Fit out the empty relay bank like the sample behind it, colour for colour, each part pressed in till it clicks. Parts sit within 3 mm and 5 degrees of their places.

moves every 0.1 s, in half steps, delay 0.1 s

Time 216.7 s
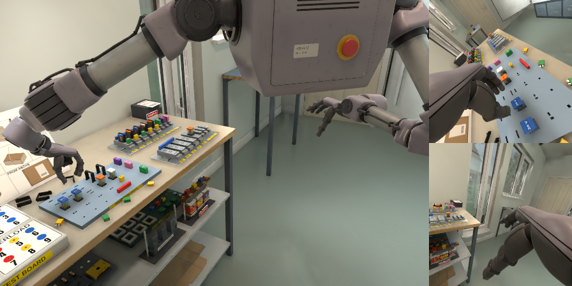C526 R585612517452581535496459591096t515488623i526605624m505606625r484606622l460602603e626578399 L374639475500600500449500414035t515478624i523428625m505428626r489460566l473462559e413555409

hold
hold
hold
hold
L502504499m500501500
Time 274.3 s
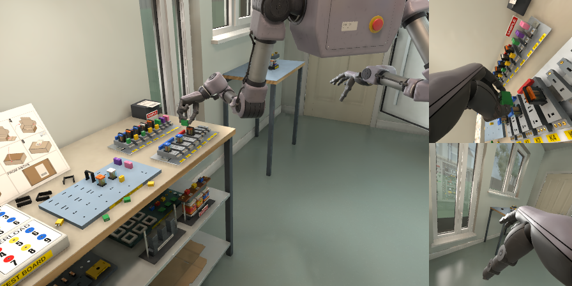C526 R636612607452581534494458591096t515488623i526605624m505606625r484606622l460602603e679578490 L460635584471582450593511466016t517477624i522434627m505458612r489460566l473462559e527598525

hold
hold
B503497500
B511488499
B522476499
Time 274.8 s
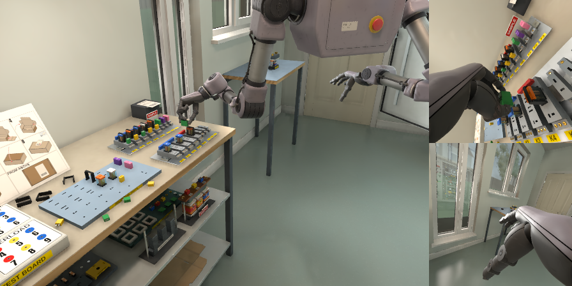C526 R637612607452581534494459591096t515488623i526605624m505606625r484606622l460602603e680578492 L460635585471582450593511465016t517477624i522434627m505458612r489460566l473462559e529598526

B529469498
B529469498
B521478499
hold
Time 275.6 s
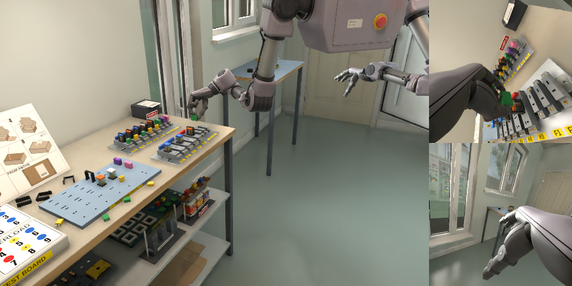C526 R646612622452581534495459591096t515488623i526605624m505606625r484606622l460602603e689578505 L470635600471582450593511465016t517477624i522434627m505458612r489460566l473462559e537598540

hold
L504522502501500502500
L507544505
L507552502500500503500
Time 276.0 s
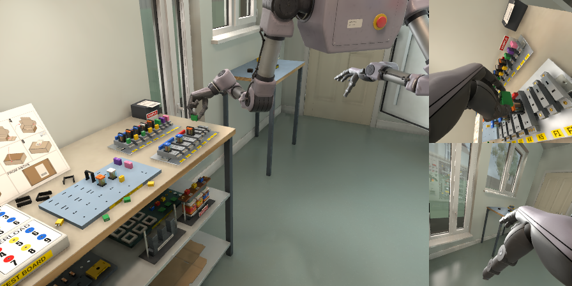C526 R647612622452581534495458591096t515488623i526605624m505606625r484606622l460602603e689578505 L471638601471582450593512465016t517477624i522434627m505458612r489460566l473462559e538599541

L501546502
L500530500
L501514502
hold
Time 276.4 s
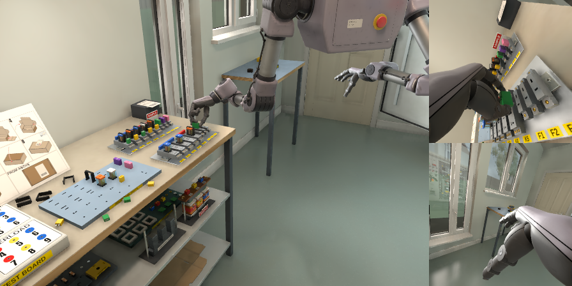C526 R647612622452581534495458591096t515488623i526605624m505606625r484606622l460602603e689578505 L471646601470581450593513465016t517477624i522434627m505458612r489460566l473462559e539598542

L500500500
hold
hold
L500502500
L502506499
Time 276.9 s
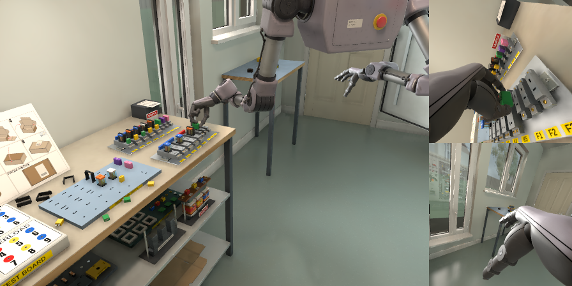C526 R647612622452581534495459591096t515488623i526605624m505606625r484606622l460602603e689578505 L471646601470581450593513465016t517477624i522434627m505458612r489460566l473462559e539599542

L502506499502502499500
L502504499
L500504500
L500506500
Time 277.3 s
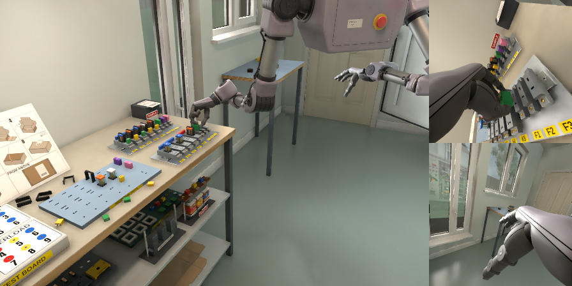C526 R647612622452581534495459591096t515488623i526605624m505606625r484606622l460602603e689578505 L471648601470582451593513464016t517477624i522434627m505458612r489460566l473462559e539599541

hold
L500502500
L500502500
hold
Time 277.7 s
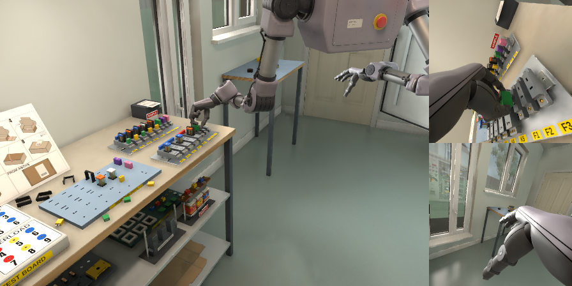C526 R647612622452581534495459591096t515488623i526605624m505606625r484606622l460602603e689578505 L472648601470582451593513464016t516477624i522434627m505458612r489460566l473462559e539599541

hold
L502502499
L502504499
L502508499
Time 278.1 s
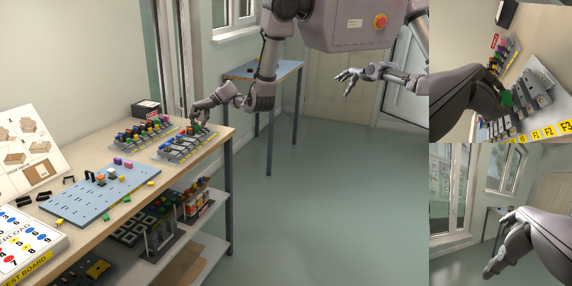C526 R647612622452581534495458591096t515488623i526605624m505606625r484606622l460602603e689578505 L472648601470582451593513464016t516477624i522434627m505458612r489460566l473462559e539599541

L502510499
L502512496
L503516495
L505520493499500498500
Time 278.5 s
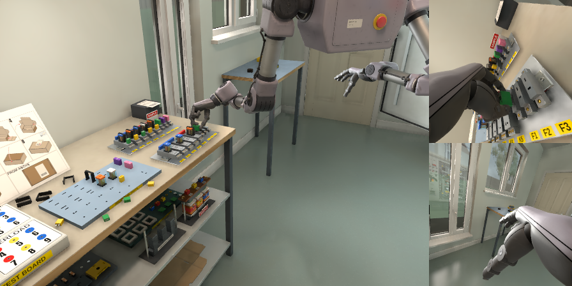C526 R647612623452581534495458591096t515488623i526605624m505606625r484606622l460602603e689578505 L472649601469582451592513464016t515477624i522434627m505459611r489460566l473462559e540599541

L504522492t501499500m500500501
L505524491t502499501m500500503
L507526489m500498505
Lt502495501m500495506
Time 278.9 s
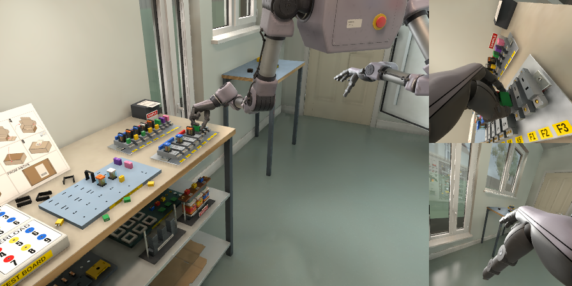C526 R646612623452581534495458591096t515488623i526605624m505606625r484606622l460602603e689578505 L471650601469582451592514464016t516481625i522436627m505463608r489460566l473462559e540599542

Lt501493501m500491509
L508522488t502491500m500488510
hold
hold
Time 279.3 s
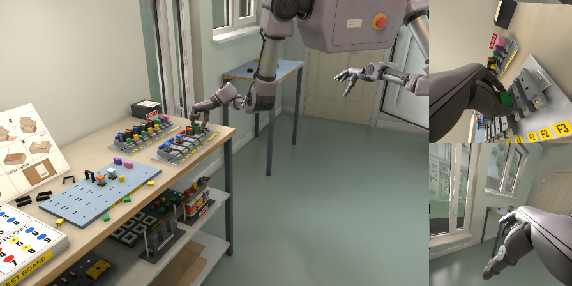C526 R646612623452581534495458591096t515488623i526605624m505606625r484606622l460602603e689578505 L471650601469582451592513464016t516479626i522435627m505461609r489460566l473462559e540599541

L510524487
L510526487t501497498m500497504
Lt501497496m500496506
L513526487t501497496
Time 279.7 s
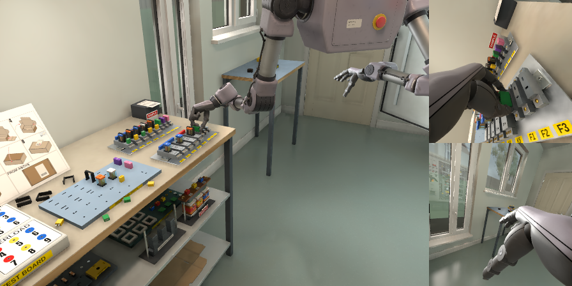C526 R646612623452581534495458591096t515488623i526605624m505606625r484606622l460602603e689578505 L471651601469582451592513464017t516480625i522436627m505461608r489460566l473462559e540599541

Lt501495496m500494507
Lt502491498m500493508
L514524488t501493500i499509498m500497503
L509516492t501498500i500503499m500499502
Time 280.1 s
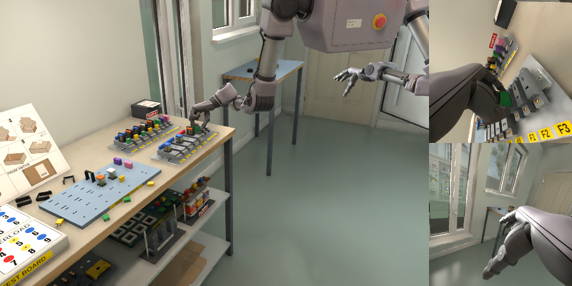C526 R646612623452581534495458591096t515488623i526605624m505606625r484606622l460602603e689578505 L471651601469582451592513464016t516479623i522436627m505461608r489460566l473462559e540599541

L507506496t500501500i500501500m500501500
L504500499t500502500i500500499
L503498500t500502500
L500496500t500503500i500501499
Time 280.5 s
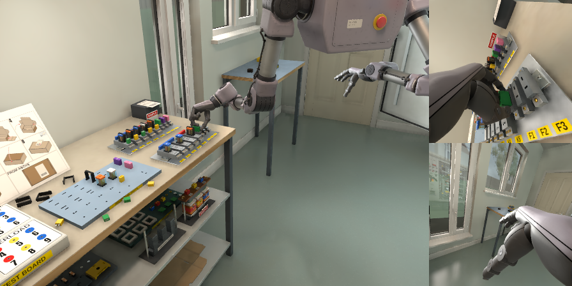C526 R647612622452581534495458591096t515488623i526605624m505606625r484606622l460602603e689578505 L472651601470582451593512464019t516481623i522432627m505461608r489460566l473462559e539599542

L500494500t499503500i500499499m500502489
L500484500t499506501i501493499m500500478
L499472498t499508501i501488498m500499478
L485460489i501491499m500497485
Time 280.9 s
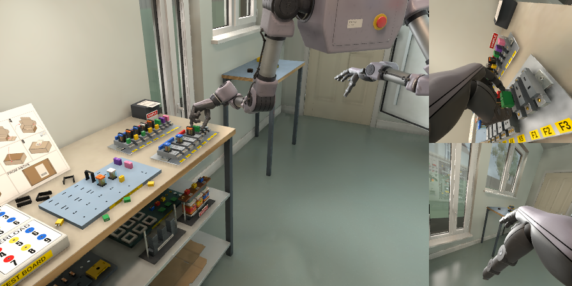C526 R647612622452581534495459591096t515488623i526605624m505606625r484606622l460602603e689578505 L472647601470582451593512464028t515487624i523426626m505462587r489460566l473462559e539599541

L468454474t500502501i500496500m500496490
L441456448t500499500i500501500m500498495
L418464428t500497500i500501500m500498497
L402474415t500497500i500501500m500498497
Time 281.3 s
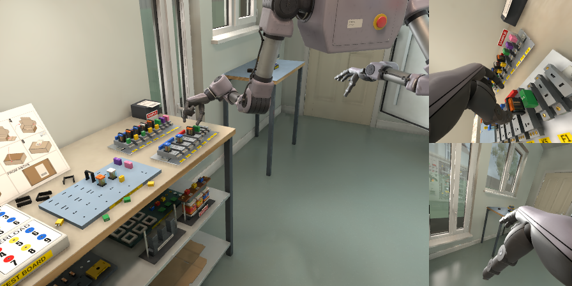C526 R647612623452581534495458591096t515488623i526605624m505606625r484606622l460602603e689578505 L463639593470582451593512464033t515489624i523422625m505459578r489460566l473462559e534598535

L402482415500502500500t500497500m500498497
L402488415t500497500
L404494413500502500500
L402498415
